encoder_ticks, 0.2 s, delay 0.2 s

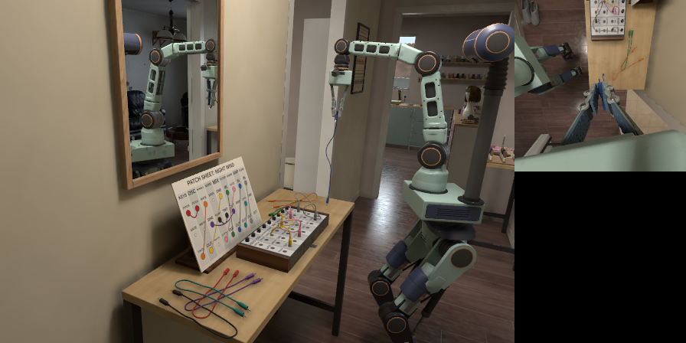R joints 31 7 6 79 4 95 73, 416 -161 1268, 2 7 -100, 99 -14 1, 11. Torso joints 360. Base. Camera 622 1502 1450, 8 -96 -28, -99 -9 3
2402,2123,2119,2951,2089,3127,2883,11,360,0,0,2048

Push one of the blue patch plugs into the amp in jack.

2410,2087,2115,3042,2080,3078,2811,0,360,0,0,2048
